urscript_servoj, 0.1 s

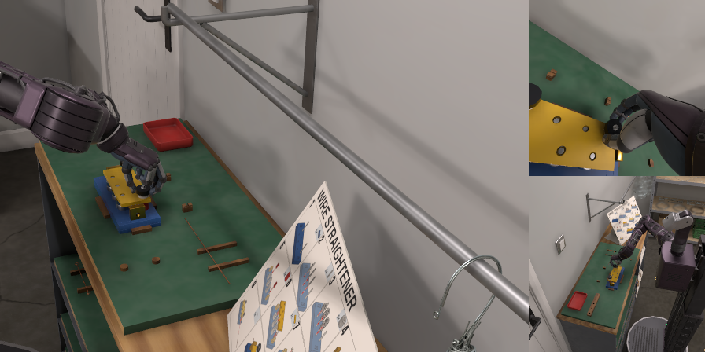R joints 76 64 -108 132 27 -81 107, 411 -229 84, -1 0 -100, 91 -41 -1, 23, tips 14 21 104, 20 55 105, 5 57 105, -8 36 47, -18 35 43. Torso joints 674. Base. Camera -47 -1505 841, 44 76 -47, 87 -48 3
servoj([1.3241, 1.1161, -1.8766, 2.3105, 0.4758, -1.4108, 1.8611])
rq_move(184)
set_thumb([0.014, 0.021, 0.104])
set_index([0.020, 0.055, 0.105])
set_middle([0.005, 0.057, 0.105])
set_ring([-0.008, 0.036, 0.047])
set_little([-0.018, 0.035, 0.043])
set_torso([0.674])
set_base([0.000, 0.000, 0.0000])

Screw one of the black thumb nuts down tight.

servoj([1.3275, 1.1260, -1.8793, 2.3111, 0.4697, -1.3910, 1.8322])
rq_move(171)
set_thumb([0.014, 0.018, 0.104])
set_index([0.020, 0.059, 0.105])
set_middle([0.005, 0.060, 0.105])
set_ring([-0.008, 0.035, 0.047])
set_little([-0.018, 0.034, 0.043])
